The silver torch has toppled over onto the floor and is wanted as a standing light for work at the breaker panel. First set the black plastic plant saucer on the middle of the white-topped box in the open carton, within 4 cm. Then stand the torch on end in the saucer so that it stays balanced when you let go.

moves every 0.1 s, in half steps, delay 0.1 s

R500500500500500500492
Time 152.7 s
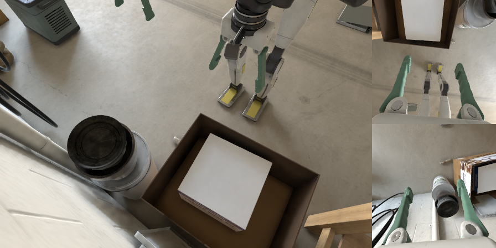C561 R451610419500600500581500441124e427503480 L527614348500600500419500559124e598577392

R499500496500498502500 L502502500
R498500490500494502485 L506502501
R496500480501488506500 L513506502498500502500
R492502469502484510488e512490457 L519510503497500505500
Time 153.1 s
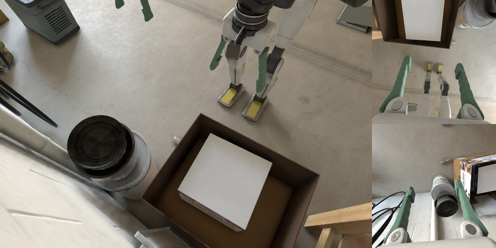C561 R450610416498600500584502445109e427503477 L528614348499600499419500559124e600578393

R488502458503478514500e517484442 L527514503497500507500
R486502450503472516492e522482435 L531514504495500507500
R486502446503468518500e527482430 L536518505495500507500
R483500442504468520492e530486433 L533516504497500507500
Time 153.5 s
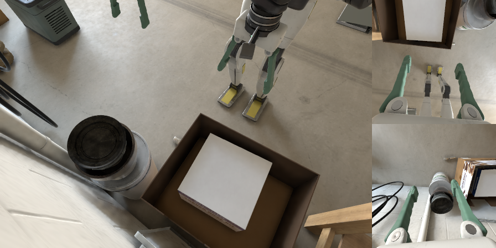C561 R448610406487599501592513463094e432500463 L534617349494600496419497559124e608583398

R485502444503468518500e531494439 L535518503497500507500
R485502444501468518492e530496445 L533516504495500507500
R485502444501468518500 L534516506495500507500
R485502442501470518492 L534516506495500507500
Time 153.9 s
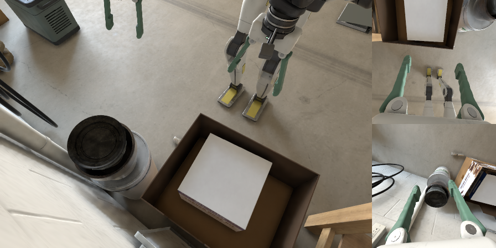C561 R444611394474596498596526486079e439499451 L542621350489599493420495559124e617586404

R485502442503470518500 L535518503495500507500
R485502444504468520492 L533518504495500507500
R485502444502468520500 L533516504497500507500
R485500442501468518491 L533516504497500507500
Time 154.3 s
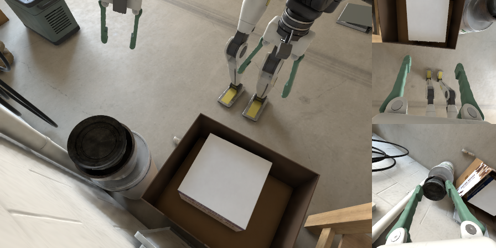C561 R441611381462592493592539509064e447499441 L549625351483598490420492559124e626588411

R485502444501468518500e534496463 L534516506495500507500
R487502443501468518492 L534516506495500507500
R487500441501468518500 L535516503495500507500
R487502441503468518493 L534518506495500507500
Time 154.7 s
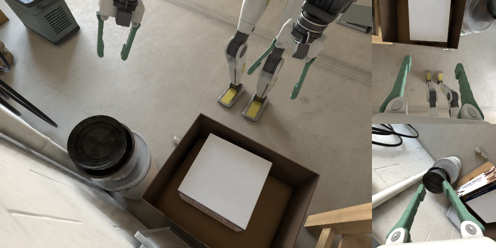C561 R438612368453587484581550531049e454499434 L557628352478597487420490560124e632589421

R485502444503470518500 L533518504495500507500
R485500442501470518500e518520486 L533518504495500507500
R488500447501470516500 L529514505497500507500
R489502455501474514500 L527512505497498505500
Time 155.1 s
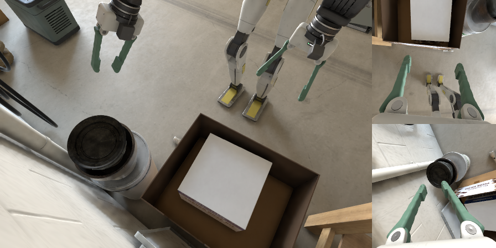C561 R435612356447581475565558549042e459503430 L564632354472595485421487560124e633588434

R491500465500480512500e506514497 L521510502496498503500
R496502478501488508500e499518504 L516508501
R496500489501494504500 L508504500498500500500
hold
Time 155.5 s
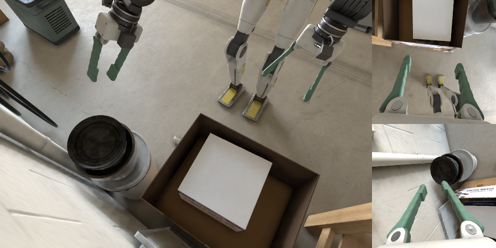C561 R434612350445578470555561556042e460505429 L567633354471594483421487560124e634587439

R500500500
hold
hold
R500506500e493510507 L502504500
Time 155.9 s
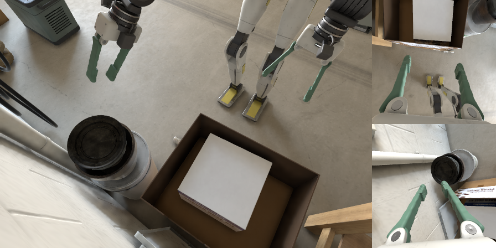C561 R434612350444577470555562556042e460505429 L567633354471594482421487560124e634587439

R502518502500500498500e486530511 L502514502e493508507
R503530504e478550514 L503526504502500500500e495520507
R500536502e476562513 L501534504e498534502
R500542500e476570513 L498540502e500542500
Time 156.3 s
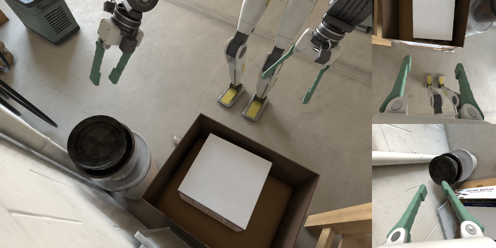C561 R435618351445578470556561556042e456515432 L568639355471594483421486560124e633591440

R502550500e480576512 L500548500e502544500
R498552500e484574511 L500550498e498542502
R500544500e485566509 L500544500e498540502
R500540498500500500500e487560507 L500542500e500540500
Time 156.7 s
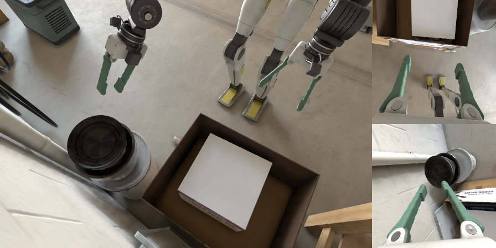C561 R435629351445578470556561556042e452531434 L568649355471594483421486560124e633600441

R500540498e489558506 L500542500e500540500
R500538500e489556506 L500538498e500540500
R500538500e491554506 L500538498e500540500
R498540498e491556506 L500540500e500538500
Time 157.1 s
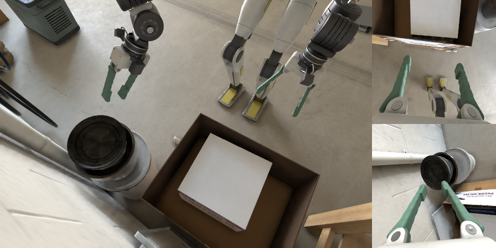C561 R435638351446578470556561557042e450543435 L568658355471594483421486560124e633609441

R498540498e493556505 L498538500e500538500
R500540500e493554505 L498538498e498538500
R502540500e493556505 L500542498e498538500
R500542500e493558507 L500542500e498538502
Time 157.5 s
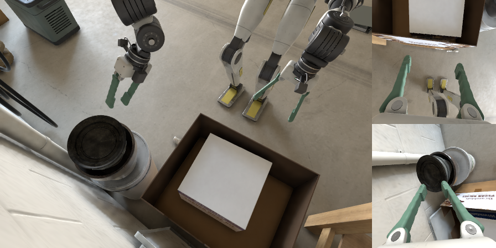C561 R435647351446578470556560557042e448555437 L568667355471594483421486560124e633617441

R498540498e493556507 L500540500e498538502
R498538498e493556505 L500540500e500538502
R500540498e493556507 L500542498e500538500
R500540500e495558507 L500542498e500536500
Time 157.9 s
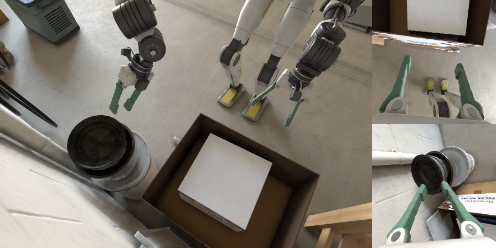C561 R434655351446578470556560557042e447568438 L568676354471594483421486560124e633626441

R500540500e495558507 L500540500e498534502
R500540500e495558507 L500538500e500536502
R500538498498500502500e496560509 L498538498e500538502
R498530498e494560509 L498532498e500538500
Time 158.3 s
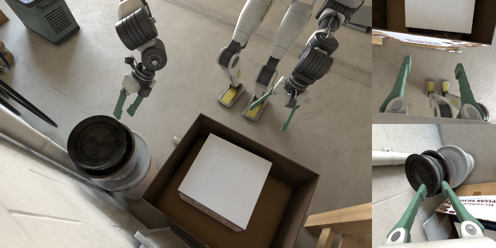C561 R434664350445578470556561556042e446581439 L567685354471594483421486560124e632634441

R498522500e494558509 L500524498498500500500e502534500
R500512500e498544511 L500512498e500520500
R500502498e501524508 Le498506500
Le496498503
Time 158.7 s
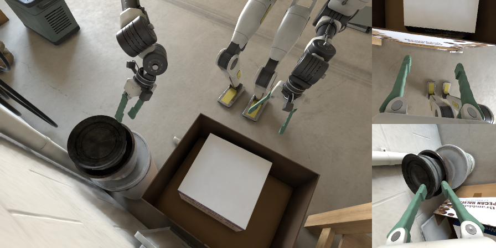C561 R434666350445578470555561556042e446590441 L567688354471594482421487560124e633639441

Le498498502
Le500500500
Le500500500
Le500500500
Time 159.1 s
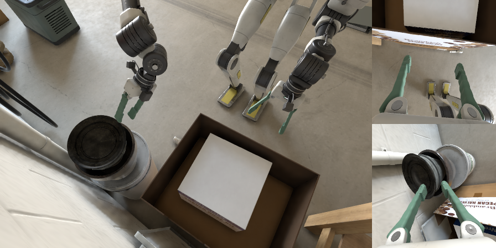C561 R434667350445578470555561556042e446590441 L567688354471594482421487560124e632638441

Le500500500
R498504498500500500492 L500500500
R495510497
R491522494500500500487
R482536489
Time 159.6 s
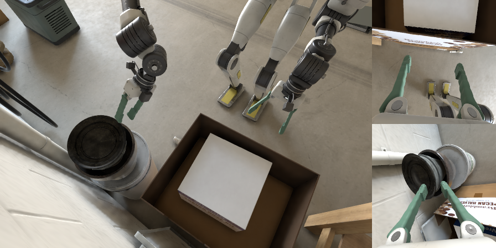C561 R433668350445578470555561556031e446590441 L567688354471594482421487560124e632638441

R477542486
R477540486
R480530490
R487518494
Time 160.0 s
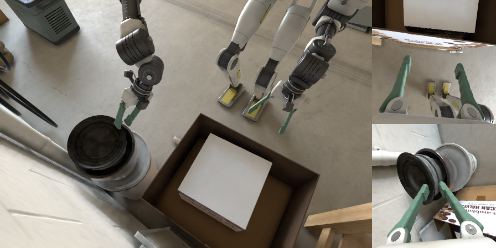C561 R429677347444578470556561556029e448590439 L567688354471594482421487560124e632638441

R495510497
hold
hold
R500502500500498500471
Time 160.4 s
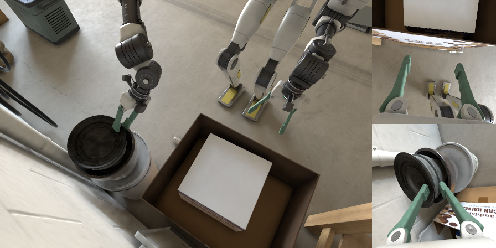C561 R427678346445578470555562556029e448590439 L567688354471594482421487560124e632638441

hold
R500500500
hold
hold
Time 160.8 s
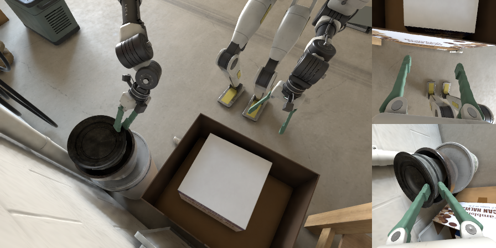C561 R427678346445577469555562556009e448590440 L567688354471594482421487560124e632638441

hold
hold
hold
R500498500
R500494500
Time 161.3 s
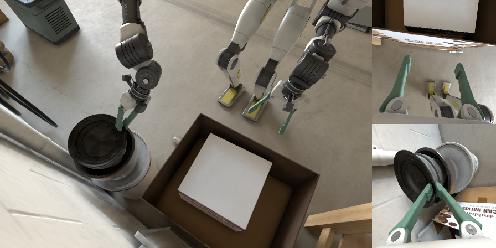C561 R427678346445578469555561557007e448590440 L567688354471594482421487560124e632638441

R502484500
R506474499
R517470495500496500500
R535472489500490498500
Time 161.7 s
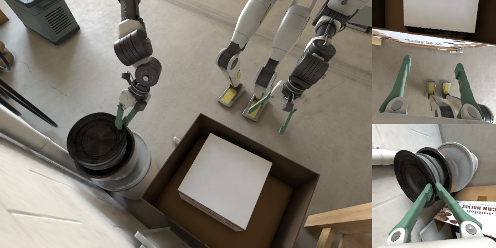C561 R429674346446578468554561557007e447589440 L567688354471594482421487560124e632638441

R559482487500480498500
R578494483499472496500e494494501
R594508478499466494500e498494498
R601514477499464494500e502498498
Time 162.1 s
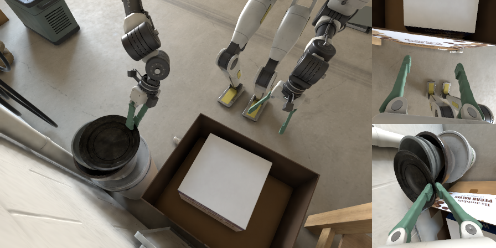C561 R445672342455579459544560567007e446588440 L567688354471594482421487560124e632638441

R606516478499462494500
R608518478499462494500
R608518478499462494500
R608518478499460494500e510498486
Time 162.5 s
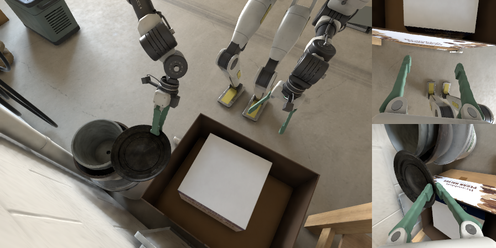C561 R469676338471581448526559577007e448589438 L567688354471594482421487560124e632638441

R606516478499460494500e513496483
R604516480499462494500e517500483
R608518480499462492500e523504479
R606518480499462492500e526504477
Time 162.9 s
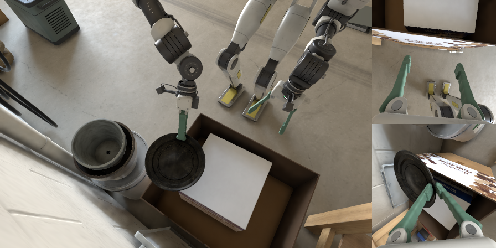C561 R492680333491581442505558581007e452589434 L567688354471594482421487560124e632638441

R600520481499466494500e532508476
R592526482497470496500e538512474
R583534484497480496500
R571540487500488498500
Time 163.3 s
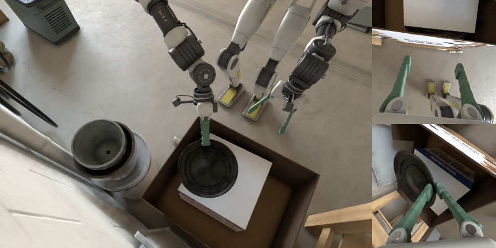C561 R512686329507581441489559580007e461592428 L567688354471594482421487560124e632638441

R555544490500494498500
R541542492
R528530495
R518518497
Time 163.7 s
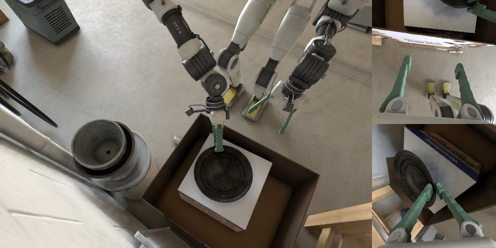C561 R522694328509581442488559580007e470597426 L567688354471594482421487560124e632638441

hold
hold
R500500502
hold
hold
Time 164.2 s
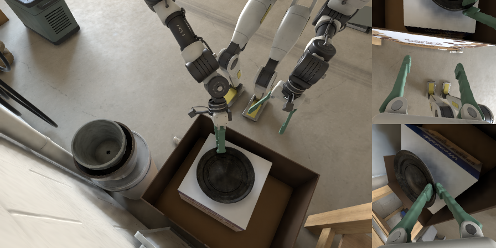C561 R523695327509581442488559580007e471598426 L567688354471594482421487560124e632638441

R502506500
R502514502500498500500
R503522504
R501526504
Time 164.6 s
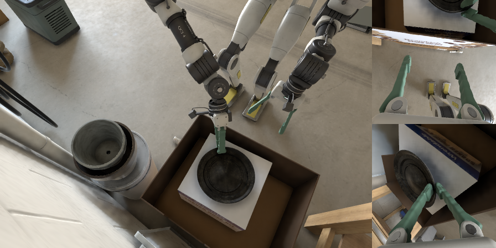C561 R523698328510581442487559580007e473599426 L567688354471594482421487560124e632638441

R502520502498500502500
R500512500498500502511
R500504500500500500500
hold
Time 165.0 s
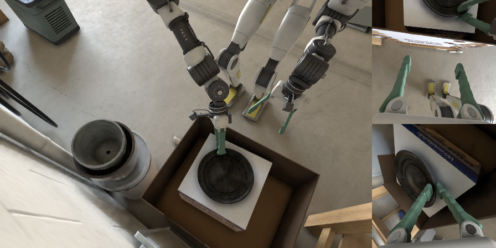C561 R524701328509581442486559579017e474601426 L567688354471594482421487560124e632638441

hold
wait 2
R499496504500500500510
R500488508500500500516
R498472513e474484501
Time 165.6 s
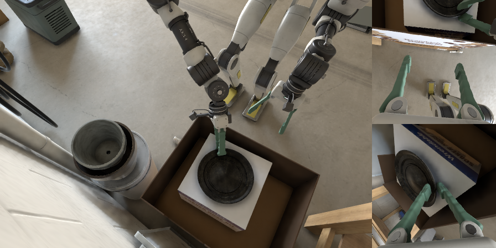C561 R524700329509581442486559580018e473600427 L567688354471594482421487560124e632638441

R495456517500500500522
R490442524502500500500
R484436534504502499510
R470442546506506497500
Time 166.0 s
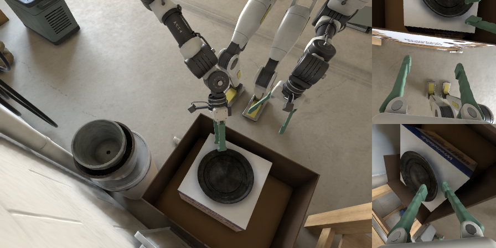C561 R522690333509581442487559580042e463595429 L567688354471594482421487560124e632638441

R456454559507510495508e440476536
R440470570511514494500e437480544
R432484580515516493507e439486552
R429490585515516493500e440488558
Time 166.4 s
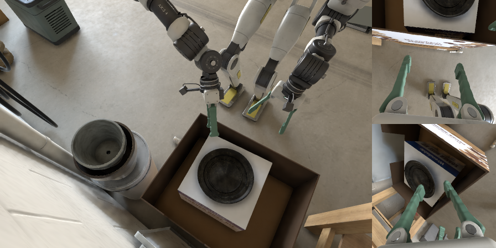C561 R512681347507584447496554584058e449591438 L567688354471594482421487560124e632638441

R429494585515516493500e444486561
R432506582515518491500e452490560
R439522575517518491500e463496554
R448546567518516488500e478506545
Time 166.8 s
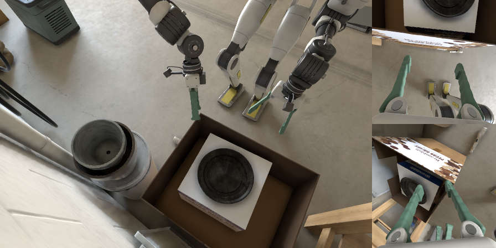C561 R497681365506589455510545589062e438589451 L567688354471594482421487560124e632638441

R452568558520516488500
R459586553522518486500
R464596547520518486500
R467600543518516486500
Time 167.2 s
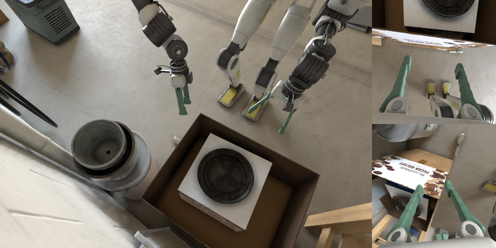C561 R487696377510594467525530592062e438594458 L567688354471594482421487560124e632638441

R471602540518514488500e521536504
R474602535517514491500e527536493
R478604533515514493500e535540489
R477604531515514493500
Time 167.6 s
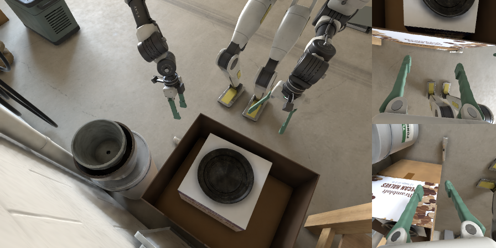C561 R481718385515596478537515592062e444603458 L567688354471594482421487560124e632638441

R477602531515512491500
R481590528513512493500
R484576523509510496500
R487554515507508497500
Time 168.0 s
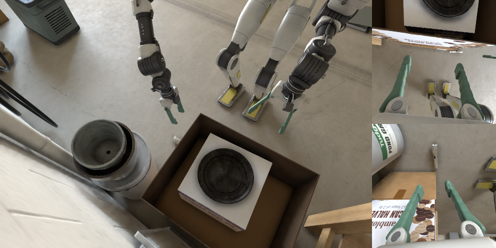C561 R476739391519597487545503589062e455612453 L567688354471594482421487560124e632638441

R490534510
R495516505
hold
hold
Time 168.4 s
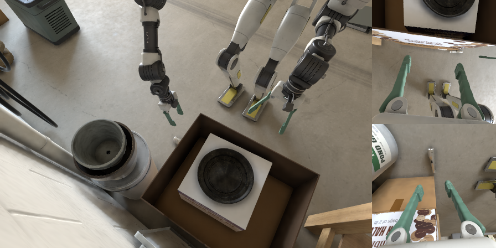C561 R475746393520597489548500588062e460614451 L567688354471594482421487560124e632638441

hold
R500502500 L500504500
R500512500502500500500e501508494 L502514502e500508502
R502524502e497522494 L503528506502500500500e502520502
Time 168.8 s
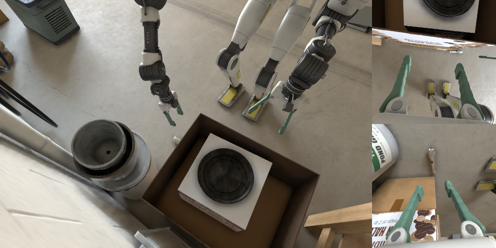C561 R475747393520597489548500588062e460615451 L568689354471594482421487560124e632639441

R500500500500500500500e500500500 L500500500500500500500e500500500
hold
hold
hold
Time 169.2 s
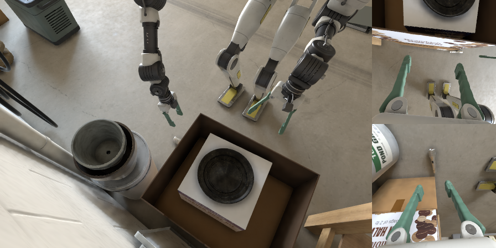C561 R475747393520597489548500588062e460615451 L568689354471594483421487560124e633639441

hold
L500500500
L506500497498502498500
L513502493497506494500
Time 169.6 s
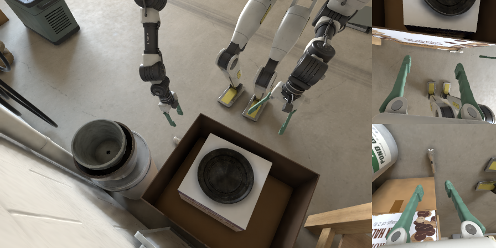C561 R475747393520597489548500588062e460615451 L568689354471594482421488561124e633639441

L524504489494512491500
L532506486491516487500
L542508484489520484500
L549508480486524482500
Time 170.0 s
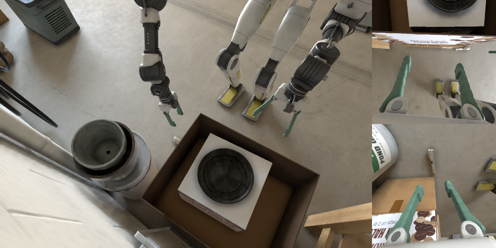C561 R475747393520597489548500588062e460615451 L575690351478595479428499570124e644640434

L547508481487522484500
L537506483489518486500
L526504489492514489500
L517502493495510493500
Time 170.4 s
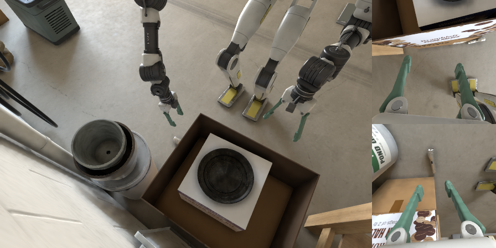C561 R475747393520597489548500588062e460615451 L583692348485595473440513579124e658639425

hold
L502500500
hold
hold
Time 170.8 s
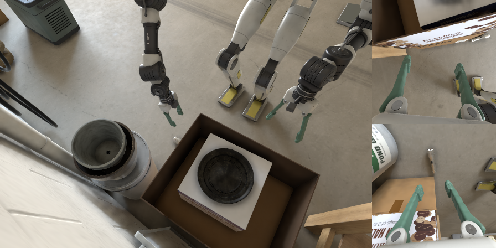C561 R475747393520597489548500588062e460615451 L584692347486595473441514580124e660639424

hold
R500506500e500508502 L500506500
R500516502e501520506 L500514500e498514500
R503526504e498532509 L500524500e498522500
R500532500e493540507 L500532500502500500500e500530500
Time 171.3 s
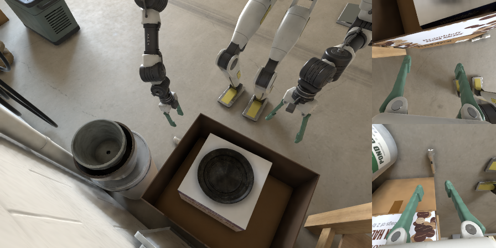C561 R475749393520597490548500588062e460619452 L584694347486595473441514580124e660641424

R500540500e495548507 L500540502e504536497
R500548502e501554504 L500548502e509536492
R500550502e502552502 L500550500e513536485
R500544500500500500500e496550503 L502544500e508536490
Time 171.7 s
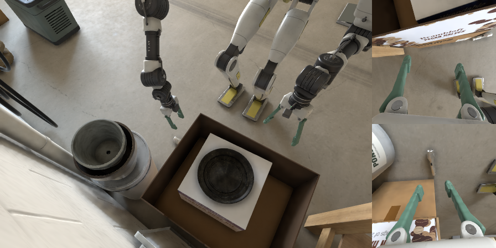C561 R475759394520597490548499588062e460629453 L585704348486596474441513580124e661649423

R500540500e489548506 L500540500e505538493
R500540500500500500500e487548507 L500540500e505538493
R500542500e489550506 L500540500e506540491
R500540498e485550509 L500538500e504540491
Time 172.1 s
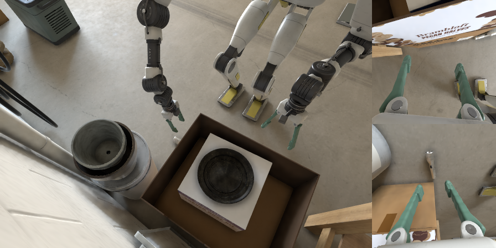C561 R475768394520597490548499588062e458640454 L585713348486596474441513580124e662657421

R500542500e485550509 L500540498e505540493
R498540500e483550509 L500540498e503540493
R500540500e485550509 L500542500e503540495
R500540500e485550509 L500540500e501540496
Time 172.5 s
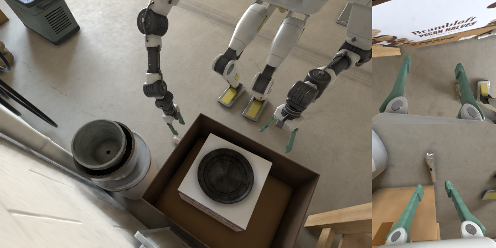C561 R475777394520597490548499588062e455651456 L585722347486596474441514580124e663666420

R500542500e489552508 L500542500e503540493
R500540500e487550509 L498540500e503540493
R502536498e487550509 L498538500e503540493
R498538498e487548507 L500538500e505538493
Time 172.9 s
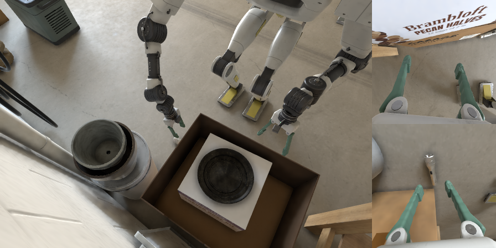C561 R475786394520597490548499588062e452662457 L584731347486596474441514580124e665674418

R498542500e491550506 L500540500e505538493
R500540498e491550508 L500540500e506538491
R500538500e491550508 L500538500e508536488
R500538498e491548508 L500538500e510534486
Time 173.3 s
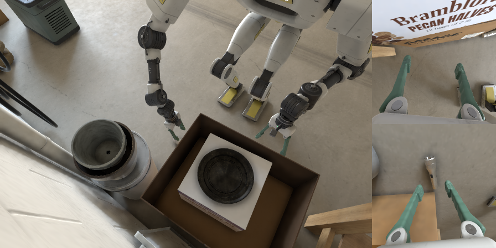C561 R475795394520597490548499588062e450673459 L584740347486596474441513580124e666682416

R498538498e493546505 L500540498e510534486
R498538498e495546505 L500540498e509532484
R498540498e499544506 L498540500e511530482
R500540498e501544506 L498538500e513526481
